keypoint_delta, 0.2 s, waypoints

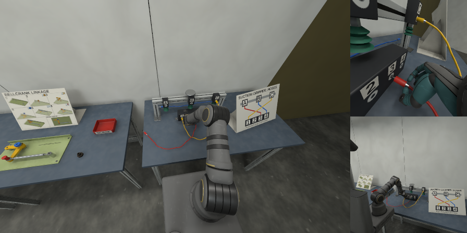R 165 749 610, -11 87 48, 98 2 19, 9, tips 14 23 91, 15 54 92, 6 37 56. Base. Head -9 49. Camera 783, 0 75 66, 100 0 0

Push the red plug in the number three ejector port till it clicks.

R501504491502494511493494509t500501500i499500499m500500505 B500500500
